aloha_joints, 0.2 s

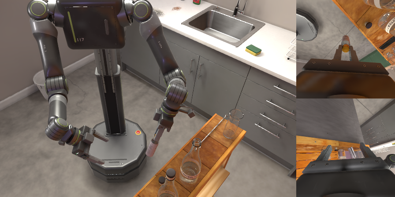R joints 46 -7 58 43 -88 -63, 628 62 80, 1 72 -69, -99 10 9, 92. L joints 35 28 91 -132 107 99, 598 282 131, 22 -32 -92, 96 -10 26, 22. Torso joints 915. Camera 1189 223 937, -71 3 -71, 3 100 0
[0.602, 0.490, 1.584, -2.301, 1.863, 1.728, 0.20, 0.807, -0.118, 1.015, 0.755, -1.528, -1.105, 0.84, 0.915]

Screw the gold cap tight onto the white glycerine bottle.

[0.562, 0.403, 1.675, -2.308, 1.822, 1.844, 0.01, 0.834, -0.142, 0.918, 0.847, -1.475, -1.297, 0.80, 0.915]
